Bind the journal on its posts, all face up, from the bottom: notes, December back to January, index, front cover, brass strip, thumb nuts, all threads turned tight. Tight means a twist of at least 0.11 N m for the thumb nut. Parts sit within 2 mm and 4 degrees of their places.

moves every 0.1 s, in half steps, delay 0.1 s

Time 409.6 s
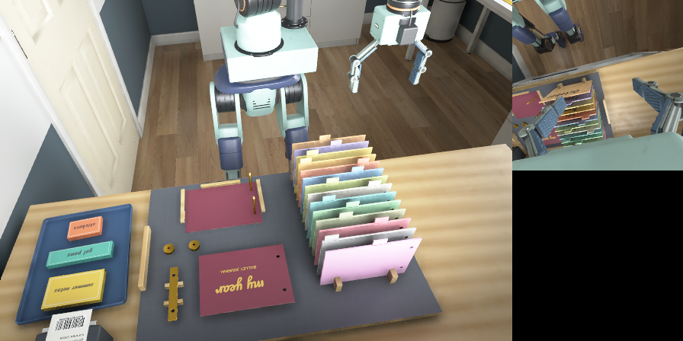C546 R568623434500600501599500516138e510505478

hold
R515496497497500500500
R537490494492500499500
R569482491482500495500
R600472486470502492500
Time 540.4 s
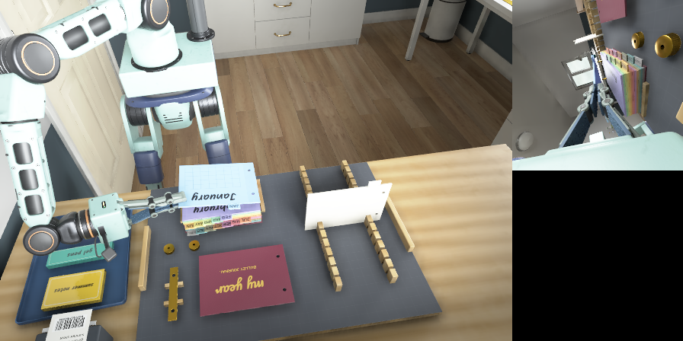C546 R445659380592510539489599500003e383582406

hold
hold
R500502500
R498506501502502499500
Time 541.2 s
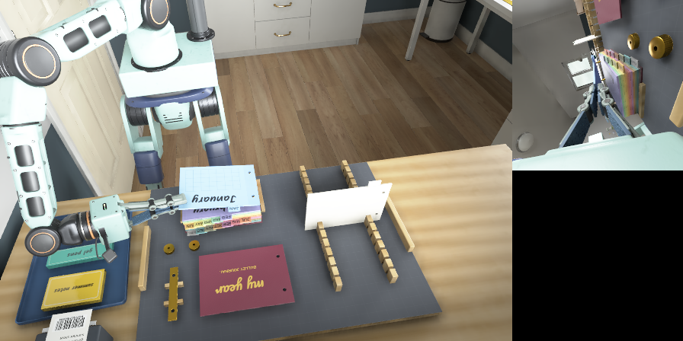C546 R445661380592510538489599500003e383584406

R501510502
R500510500
R500512500
R500510500
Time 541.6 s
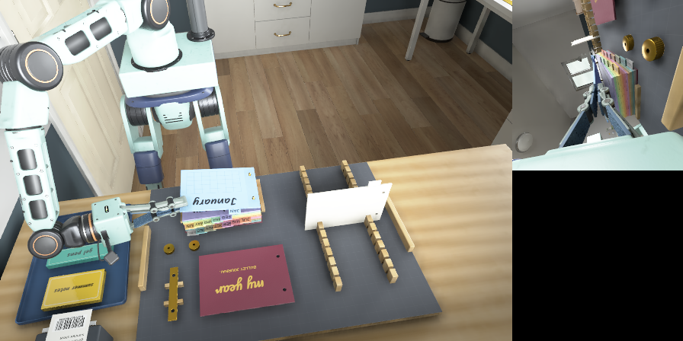C546 R445664380592510538489599500003e383586405

hold
R500500500
hold
hold
R500500500500500500510
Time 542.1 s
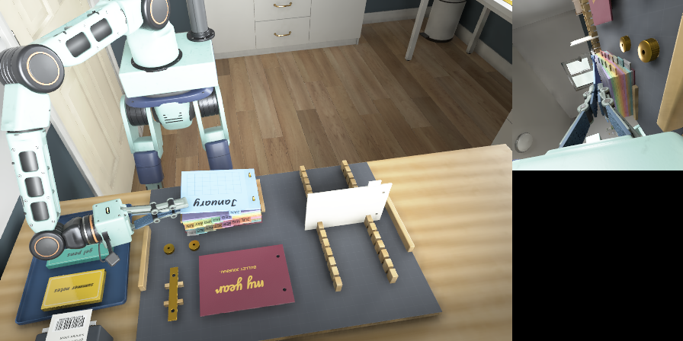C546 R445665380592510538489599500003e383587405

R500500500500500500505
hold
hold
hold
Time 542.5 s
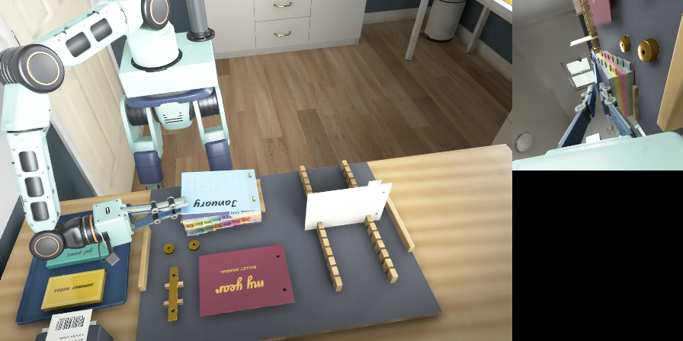C546 R445665380592510538489599500011e383587405

hold
R490498497
R472496488
R464480484497500500500
R472446485494500499500
R502420489483498497500
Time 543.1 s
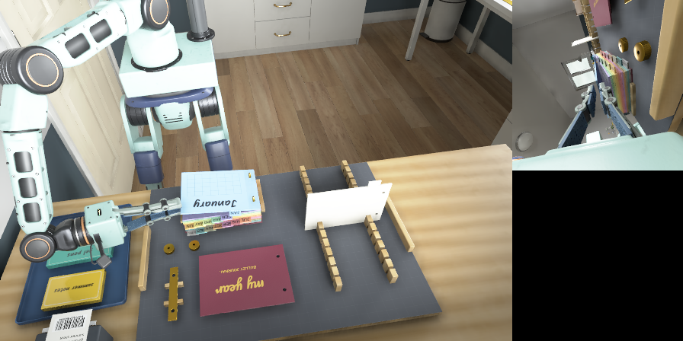C546 R440663378592510538490599499011e382587406

R550412492461496493500
R587414492444496490500
R600422493436496489500
R605438492433496488500
